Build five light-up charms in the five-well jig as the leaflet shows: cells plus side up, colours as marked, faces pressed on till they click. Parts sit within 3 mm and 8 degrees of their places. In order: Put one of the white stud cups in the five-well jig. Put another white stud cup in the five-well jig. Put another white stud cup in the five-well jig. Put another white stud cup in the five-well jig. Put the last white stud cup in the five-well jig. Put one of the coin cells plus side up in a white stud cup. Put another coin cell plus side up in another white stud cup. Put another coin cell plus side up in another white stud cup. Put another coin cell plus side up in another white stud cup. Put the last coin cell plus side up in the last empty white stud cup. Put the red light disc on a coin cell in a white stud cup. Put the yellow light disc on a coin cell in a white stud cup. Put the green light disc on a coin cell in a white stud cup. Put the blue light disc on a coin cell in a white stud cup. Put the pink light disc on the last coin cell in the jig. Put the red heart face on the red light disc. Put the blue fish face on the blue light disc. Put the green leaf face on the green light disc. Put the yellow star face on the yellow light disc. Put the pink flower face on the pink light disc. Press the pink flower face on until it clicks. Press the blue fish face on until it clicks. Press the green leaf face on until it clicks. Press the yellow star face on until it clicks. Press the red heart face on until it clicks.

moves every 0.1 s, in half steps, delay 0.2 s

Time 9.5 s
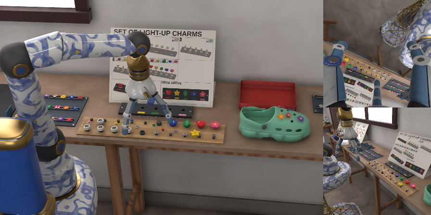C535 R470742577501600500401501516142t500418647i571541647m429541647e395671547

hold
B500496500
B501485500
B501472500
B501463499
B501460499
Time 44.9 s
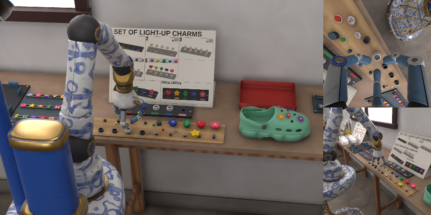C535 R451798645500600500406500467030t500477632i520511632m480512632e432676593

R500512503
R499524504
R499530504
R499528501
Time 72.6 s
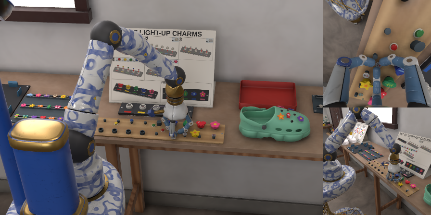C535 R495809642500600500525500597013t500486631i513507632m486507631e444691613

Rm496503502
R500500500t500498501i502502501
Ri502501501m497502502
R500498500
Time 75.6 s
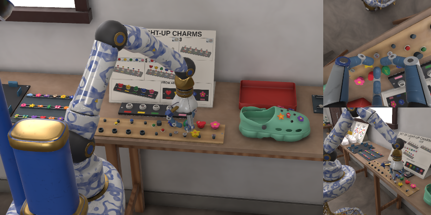C535 R504799637500600500461500592018t500483633i515508632m485508633e449686604

R499510499
R499520499
R499524499
R500522500501500499500
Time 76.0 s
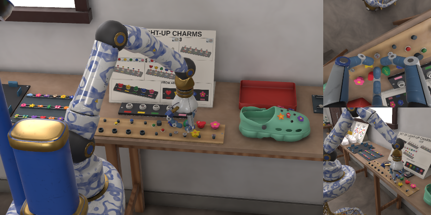C535 R503800637500600500460500592018t500483633i515508632m485508633e449686604

R500520500
R500518500
R499514499
R500510500
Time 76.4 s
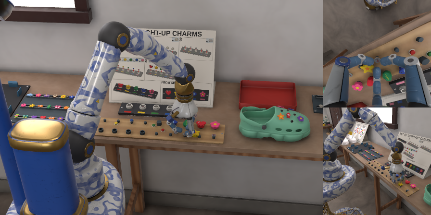C535 R504804637500600500460500592018t500483633i515508632m485508633e451688605

R500508500
hold
hold
R500500500
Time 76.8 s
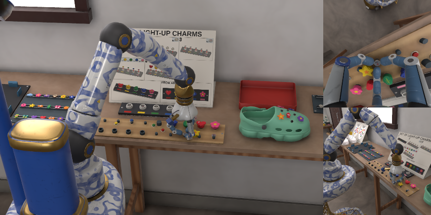C535 R504807637500600500460500592018t500483633i515508632m485508633e452689606

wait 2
Rt500503500i498499500m503499500
Rt500505500i496498500m505498500
Rt500505500i496498500
Rt500505500i496498500m505497500
Rt500501498i498499498m502498498
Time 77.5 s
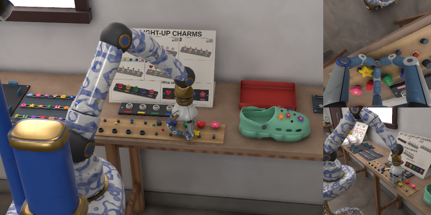C535 R503807637500600500460500592013t500486633i513507633m487507633e452689606

Rt500502497i495497496m505497496
hold
R500494500i496498497m504498497
R500484500
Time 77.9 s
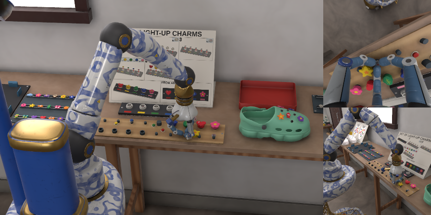C535 R503807637500600500460500592010t500487632i512507632m489506633e452689606

R497468503
R492456512
R479454532e469488504
R465462555e465496514
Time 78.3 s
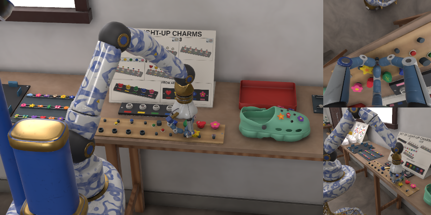C535 R503804637500600500460500592010t500487632i512506632m489506632e451688605

R456480574
R451496580
R448504583
R447506584500500500500
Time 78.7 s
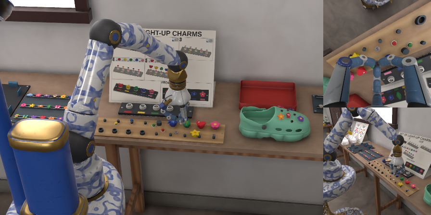C535 R497796648500600501460500592010t500487632i512506632m489506632e444686607

R448506583
R449506581
R457504570
R465504555
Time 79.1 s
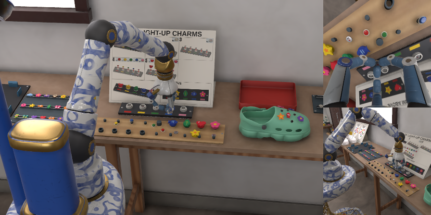C535 R486797666500600500460500592010t500487632i512506632m489506632e439691615

R475502539
R483500528
R491500513
hold
